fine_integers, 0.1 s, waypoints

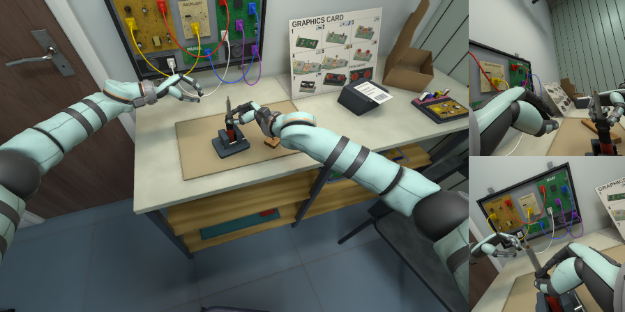R 648 66 122, 4 91 -41, 100 -4 0, 6, tips 13 26 104, 13 53 105, 5 37 59. L 700 166 151, 0 -82 -57, -77 36 -52, 7, tips 13 -30 105, 18 -49 106, 4 -49 106. Camera 216 9 514, 60 7 -79, 9 -100 -2
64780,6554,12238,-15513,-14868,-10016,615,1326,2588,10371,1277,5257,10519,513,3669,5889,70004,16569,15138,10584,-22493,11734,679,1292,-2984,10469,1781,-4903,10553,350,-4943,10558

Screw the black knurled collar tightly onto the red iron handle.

64537,6610,12235,-17487,-13323,-11267,0,1519,4320,9761,1694,3181,9731,516,3678,5476,69966,16605,15156,10516,-22458,11782,604,1302,-2988,10472,1777,-4867,10581,351,-4961,10566
